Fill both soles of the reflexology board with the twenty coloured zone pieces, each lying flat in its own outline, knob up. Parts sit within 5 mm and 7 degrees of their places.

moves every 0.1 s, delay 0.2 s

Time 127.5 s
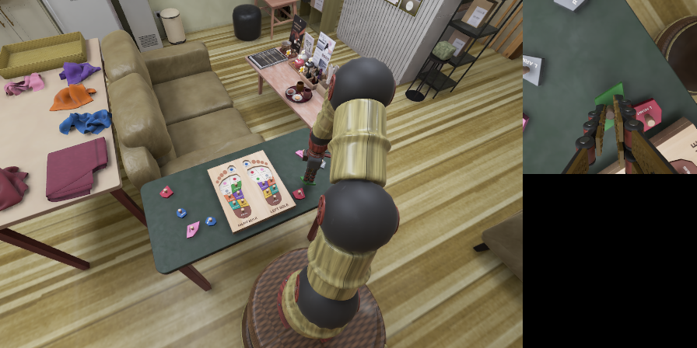C556 R546719398500600500483500401010e540563340

R453488503500492501500
R452496503499492501500
R452498504500492501500
R452499503500492501500
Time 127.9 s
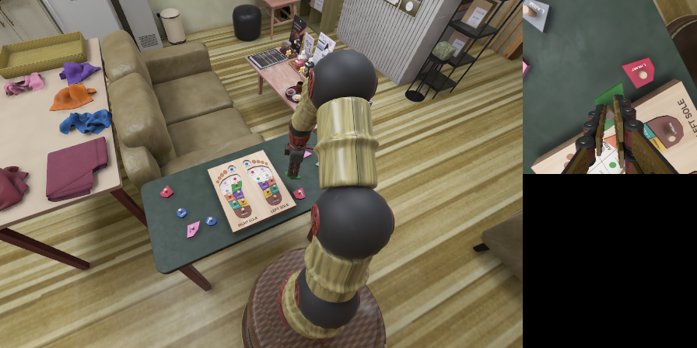C556 R524711400501600500496500400010e527558337

R453498503500493501500
R453499503500493501500
R455500503500493501500
R462505502500494500500
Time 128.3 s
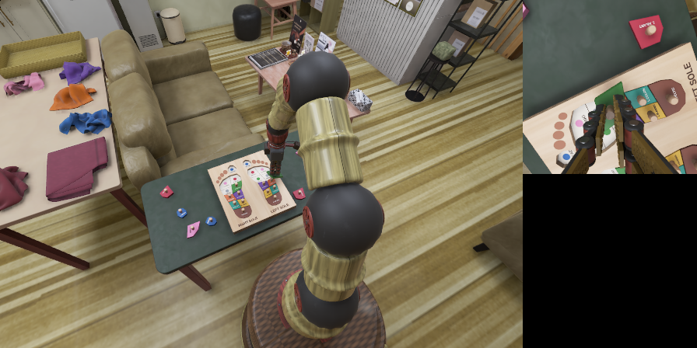C556 R505712401501600499506499400010e517559338

R471509502501495500500
R483513500
R493514499
R499511499500500501500
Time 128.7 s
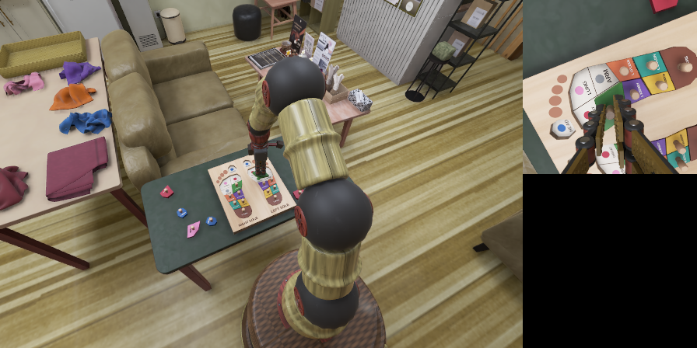C556 R493716402501600500513500401010e510563340

R501508499
R501503500
hold
hold
